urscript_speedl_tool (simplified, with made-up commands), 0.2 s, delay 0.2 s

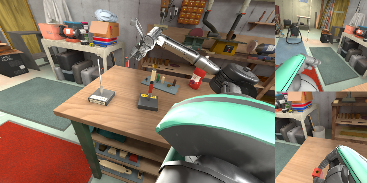R -40 183 616, -63 77 14, 23 1 97, 8, tips 14 30 125, 15 60 126, 7 44 66, -9 41 59, -21 40 54. L -344 85 111, 10 66 75, 95 15 -27, 96, tips 15 12 123, 21 -106 124, 4 -106 125, -13 -107 122, -28 -104 102. Base. Head -52 30. Camera 1321, 5 56 83, 100 -9 0

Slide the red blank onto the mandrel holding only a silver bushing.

right: speedl(in_tool([0.157, -0.173, 0.012, 0.11, 0.00, -0.13]), a=5)
right: rq_move(255)
right: set_thumb([0.000, 0.000, 0.000])
right: set_index([0.000, 0.000, 0.000])
right: set_middle([0.000, 0.000, 0.000])
right: set_ring([0.000, 0.000, 0.000])
right: set_little([0.000, 0.000, 0.000])
left: speedl(in_tool([0.000, 0.000, 0.000, 0.00, 0.00, 0.00]), a=5)
left: rq_move(0)
left: set_thumb([0.000, 0.000, 0.000])
left: set_index([0.000, 0.000, 0.000])
left: set_middle([0.000, 0.000, 0.000])
left: set_ring([0.000, 0.000, 0.000])
left: set_little([0.000, 0.000, 0.000])
set_base([0.000, 0.000, 0.00])
set_head([0.00, 0.00])
